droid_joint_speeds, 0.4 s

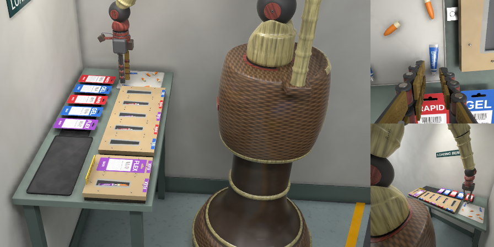R joints 22 32 38 79 1 31 163, 582 -215 47, -1 1 -100, 8 100 1, 23. Torso joints 237. Camera 339 1397 871, -1 -84 -54, -100 -1 3

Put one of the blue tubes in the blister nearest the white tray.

[0.00, 0.07, 0.02, -0.04, 0.00, -0.05, 0.00, 0.83, 0.000]
